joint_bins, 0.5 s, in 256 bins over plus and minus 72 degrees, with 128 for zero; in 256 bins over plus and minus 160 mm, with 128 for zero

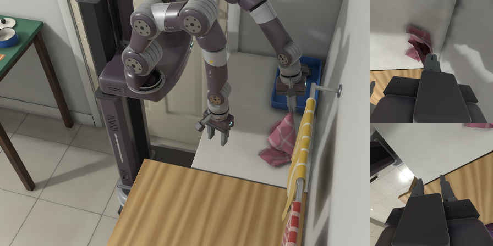R joints 10 17 42 114 -2 6 -77, 325 -237 922, 0 0 -100, 94 -35 1, 43. L joints -28 53 11 67 0 35 115, 560 -80 970, 21 -11 -97, 97 -5 22, 2. Torso joints 786. Base. Camera 504 -1157 2070, -20 63 -75, 96 26 -4

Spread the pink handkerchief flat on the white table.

127 128 129 127 128 128 129 117 128 129 128 127 128 128 127 0 128 128 128 128
